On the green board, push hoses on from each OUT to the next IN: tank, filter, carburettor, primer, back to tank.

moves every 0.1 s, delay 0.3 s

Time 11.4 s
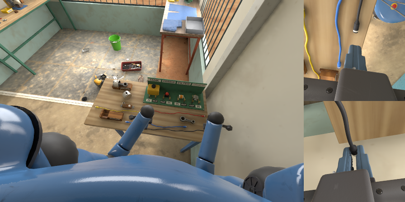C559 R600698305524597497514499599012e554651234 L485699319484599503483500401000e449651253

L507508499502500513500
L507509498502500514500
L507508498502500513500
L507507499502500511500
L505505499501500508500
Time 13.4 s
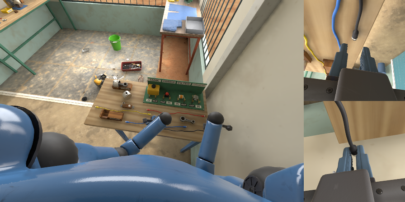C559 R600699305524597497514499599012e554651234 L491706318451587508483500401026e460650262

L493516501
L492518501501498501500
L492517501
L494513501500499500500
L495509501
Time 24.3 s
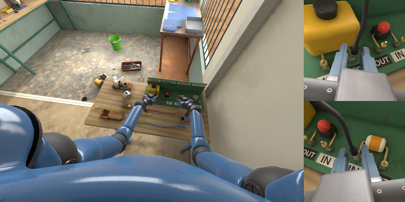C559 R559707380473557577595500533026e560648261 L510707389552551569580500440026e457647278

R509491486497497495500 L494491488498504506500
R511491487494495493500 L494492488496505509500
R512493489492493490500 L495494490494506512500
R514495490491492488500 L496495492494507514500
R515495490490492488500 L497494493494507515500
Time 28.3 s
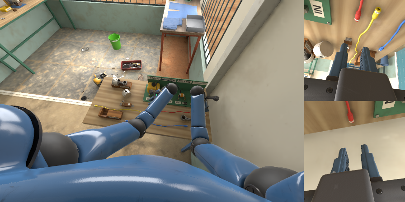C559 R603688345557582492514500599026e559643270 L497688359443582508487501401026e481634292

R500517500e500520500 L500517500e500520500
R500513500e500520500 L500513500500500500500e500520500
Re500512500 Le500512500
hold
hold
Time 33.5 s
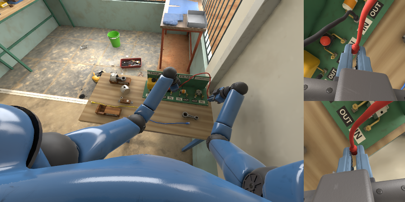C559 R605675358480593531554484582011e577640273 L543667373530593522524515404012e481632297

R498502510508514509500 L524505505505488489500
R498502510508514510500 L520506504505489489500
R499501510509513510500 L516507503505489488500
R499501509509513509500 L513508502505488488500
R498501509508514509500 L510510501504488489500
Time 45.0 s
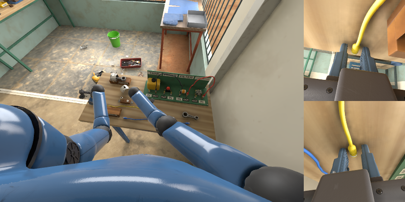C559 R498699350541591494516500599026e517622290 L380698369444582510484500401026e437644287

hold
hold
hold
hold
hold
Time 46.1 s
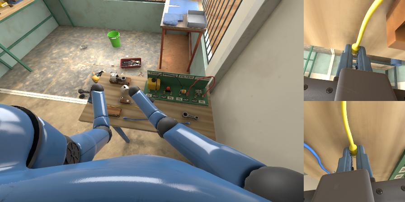C559 R498696350539592494516500599012e519625288 L381695368445583509483500401012e437644287

R497475500502500518500 L503475499497500482500
R497480501502500518500 L504480500497500482500
R496485501502501518500 L506485500497499482500
R496488500503501517500 L509488500498499483500
R498491500504502514500 L519490501500498486500
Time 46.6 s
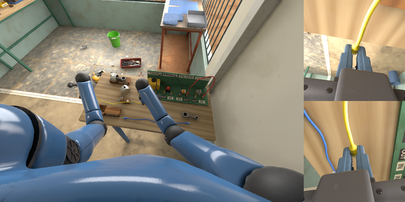C559 R496680350511599499516499599012e528634282 L382680368471596505483500401012e430639293

R500493501504503512500 L530492502502497488500
R501495501504505509500 L542493503504495491500
R503496500504506507500 L551494505505493493500
R504497500504506506500 L555495506504493493500
R504497501504507505500 L555496506503493493500
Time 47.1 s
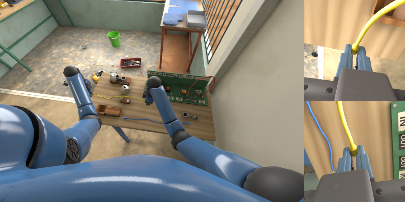C559 R495674350484599505518498598012e537639277 L389674369498600503486502401012e426636298

R504498501505507505500 L555497506503493493500
R505498502505507506500 L556497506502494492500
R507498502505507506500 L556497506501494492500
R508498502505507506500 L556498505500493492500
R510499502505508506500 L556498506501493492500
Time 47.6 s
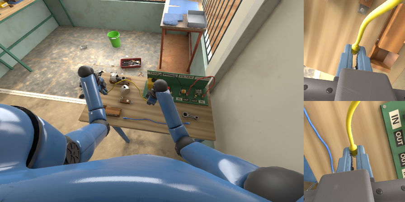C559 R496672351472595517532493595012e541643271 L421671371512599511501511401012e436641293

R511499503505508506500 L555498506502493492500
R513499504505508506500 L555499506503492491500
R516499504505508506500 L555499506503492491500
R519500505506508506500 L555499506503492492500
R523500506506509507500 L555500506504491492500
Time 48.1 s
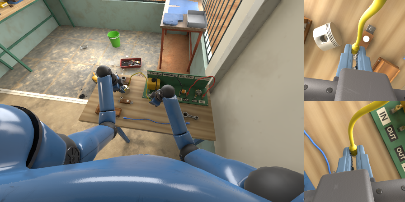C559 R501671352465589530546488588012e546647263 L452670374525596516516512402012e445642291

R528501508506510508500 L556501505504490491500
R532501509506510508500 L555501505504490490500
R538502510507510508500 L554502506505490490500
R543503512507511508500 L552503506505490490500
R547503513507511508500 L550503505505489489500
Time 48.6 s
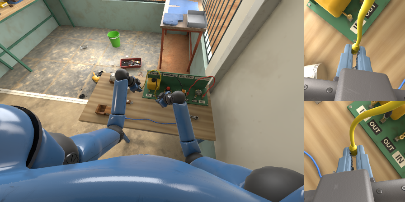C559 R513671355460579546562487577012e551649254 L484670377536589526535513407012e453644287

R550503514507511508500 L546504505505489489500
R552504515507511508500 L541505505504490490500
R552505515507511508500 L536505505504490491500
R552505515507510507500 L532505504504490491500
R553505515506509506500 L529506503504491491500
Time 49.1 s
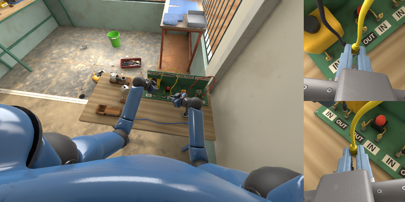C559 R535673361459567562577488563012e556651246 L510671380545580540553512416012e459645282

R553505515505509507500 L527507503504491492500
R552506515505509507500 L525508503504491492500
R548507514505509506500 L523509502504492492500
R543508512505508505500 L520510502503493493500
R533508508504505503500 L514510501502495495500
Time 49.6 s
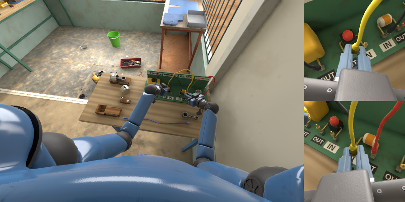C559 R565676369464552577589494546012e560650250 L529675382549568554570506429012e464646280

R521508505502503502500 L509510501501497497500
R510507503 L504508500
R503505501500501500500 L501505500
R500502500
hold
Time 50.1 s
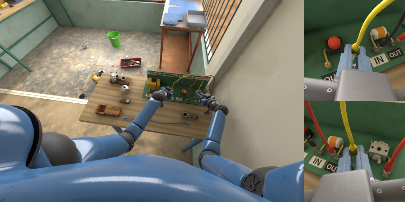C559 R589680376470542586594500533012e567648256 L540681383549558565579501439012e466645279

hold
hold
R499502500 L500501500
R499504499 L500503501
R500505499 L500505501500500499500
R500506500 L499506500
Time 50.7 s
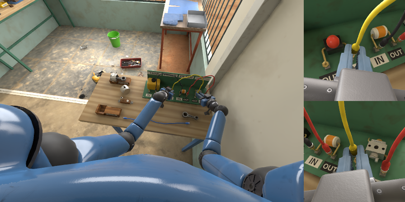C559 R590682376471542586595500532012e567648257 L541682383549558565579500439012e467645279

R500506500 L499506500
R500506500 L500506500
R500507499499500500500 L500506500
R500509499 L500507500
hold
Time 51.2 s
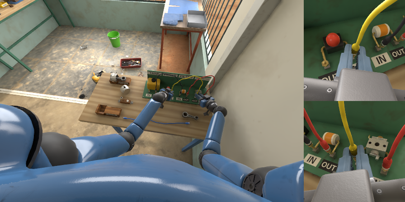C559 R590685376470541586595500533012e567648257 L541685383550558565579500439012e467645279

hold
R500506499
R500503500
R500500500
R500498501
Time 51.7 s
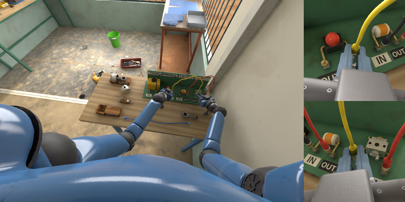C559 R590685377470540587595500532012e568648258 L541686384550557565579500439012e467645280

R500500502
R500504502
R500506501
R500508501
hold
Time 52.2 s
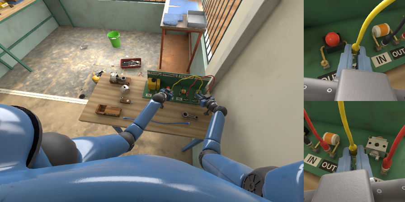C559 R590684376470542586595500533012e568648258 L541685384550557565579500439012e467645280

hold
R500506501
R500503500
R500500500
R500498499
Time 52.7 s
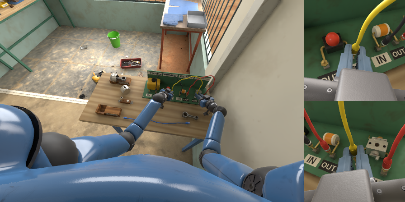C559 R590685377470540587595500533012e568648258 L541686384550557565579500439012e467645280

R500497499
R501500499
R501504499
R501507500
R500507501
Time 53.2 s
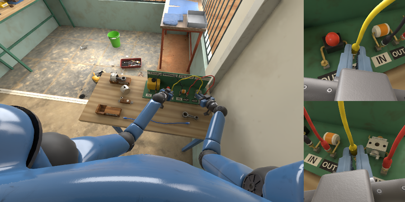C559 R590684376470542586595500533012e567648257 L541685384550557565579500439012e467645280

R500508501
hold
hold
R500506501
R500503501
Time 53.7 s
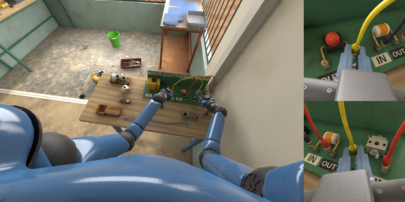C559 R590685376470540587595500533012e568648258 L541686384550557565579500439012e467645280

R500500501
R500498502
R499497503
R499498503
R499500503
R500502503
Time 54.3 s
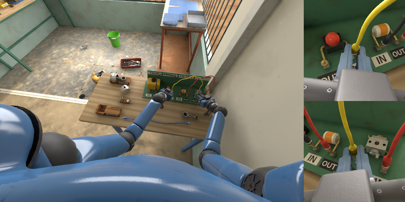C559 R590684376470542586595500532012e567648257 L541685383550557565579500439012e467645279

R500505502
R500507501
R500507501
R500508501
hold
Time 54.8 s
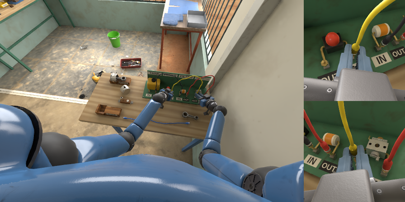C559 R589684377470542586595500533012e568648258 L541685384550557565579500439012e467645280

hold
R500506501
R500503501
R500500500
R500497499
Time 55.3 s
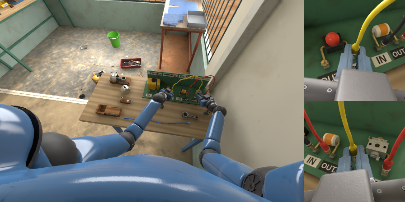C559 R590685377470540586595500533012e568648259 L541686384550557565579500439012e467645280

R501497498
R501499498
R501500498
R501501498
R501504499
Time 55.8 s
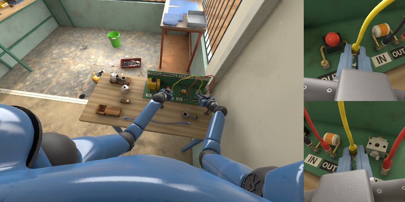C559 R590684376470542586595500533012e568648257 L541685384550557565579500439012e467645280

R501506500
R501507500
R500508500
hold
hold
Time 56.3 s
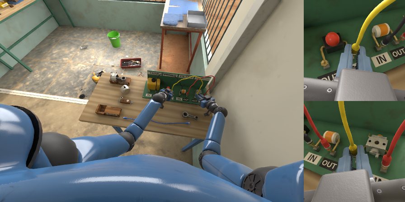C559 R590685375470541586594500533012e568648257 L541686384550557565579500439012e467645280

R500506500
R500503501
R500500501
R499497501
R498497502
R498500503
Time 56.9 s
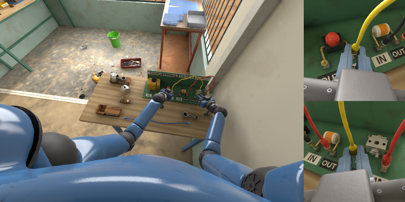C559 R590685375470541586595500533012e568648257 L541686384550557565579500439012e467645280

R499504503
R500507501
R500507501
R500508500
hold
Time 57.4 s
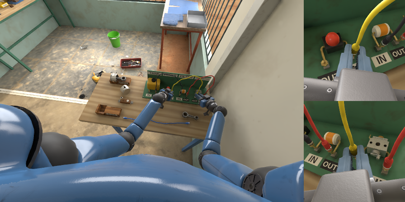C559 R589684376470542586595500533012e567648257 L541686384550557565579500439012e467645280

hold
R500506500
R500503500
R501500501
R501497501
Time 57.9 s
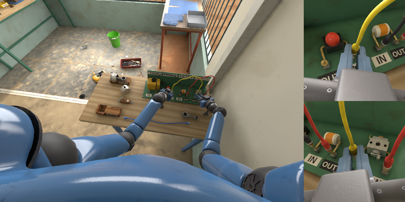C559 R589685376470540587595500533012e568648257 L541686384550557565579500439012e467645280

R502497501
R503501501
R502505501
R501507501
R500506501
